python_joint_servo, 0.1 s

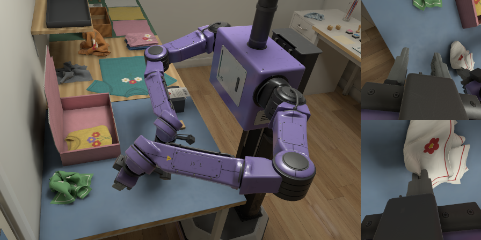R joints 80 -4 83 82 -66 -110 124, 403 103 52, 2 -14 -99, -2 -99 14, 3. L joints 98 64 81 96 -51 -74 15, 572 254 187, 24 -43 -87, -58 -79 23, 42. Torso joints 728. Base. Camera 631 825 896, -28 -71 -64, -95 31 7
right.servo_j([1.389, -0.067, 1.448, 1.428, -1.145, -1.915, 2.159])
right.gripper.move(0.003)
left.servo_j([1.708, 1.118, 1.416, 1.680, -0.887, -1.285, 0.266])
left.gripper.move(0.042)
torso.move(0.728)
base.move(0.000, 0.000, 0.000)

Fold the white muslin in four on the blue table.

right.servo_j([1.361, -0.127, 1.438, 1.334, -1.154, -1.898, 2.118])
right.gripper.move(0.005)
left.servo_j([1.707, 1.118, 1.416, 1.680, -0.887, -1.284, 0.266])
